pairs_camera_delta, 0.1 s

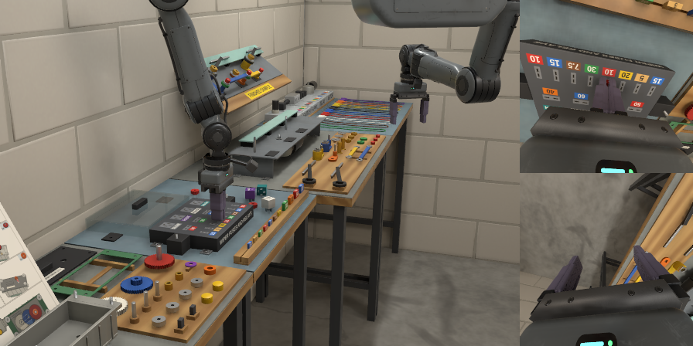R 487 -176 2078, 0 96 29, -98 6 -20, 94. L -104 105 1589, 0 96 29, -33 27 -90, 4. Base. Camera 610, 0 -96 -29

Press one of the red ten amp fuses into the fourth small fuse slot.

R: position x=+0 y=+0 z=+0 | L: position x=+0 y=-1 z=+0 grip=+13 | base forward=+0 left=+0 turn_left=+0.0
